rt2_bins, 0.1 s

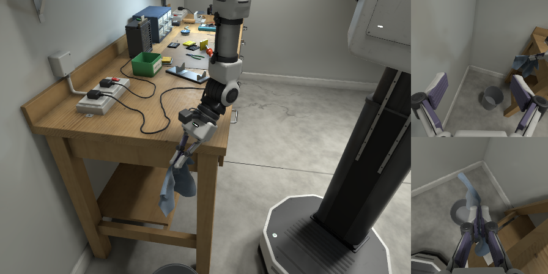R 629 -236 887, 65 2 -76, 26 -94 20, 2. L 536 270 1088, 77 -56 -32, -54 -83 13, 96. Camera 888 216 1351, -49 -64 -59, -80 60 3

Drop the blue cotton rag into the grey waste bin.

0 133 131 117 130 128 121 255 128 128 128 128 128 128 0
